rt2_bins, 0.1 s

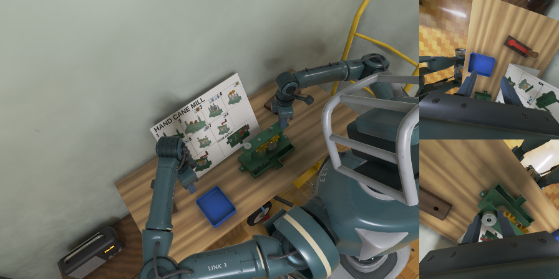R 437 -124 155, 0 0 -100, -83 56 0, 37. L 399 330 256, 0 0 -100, 100 3 0, 52. Base. Camera -23 404 1053, 53 -23 -82, -57 -81 -14

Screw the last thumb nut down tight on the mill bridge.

0 128 128 128 128 128 129 255 128 128 128 128 128 128 135 128 128 128
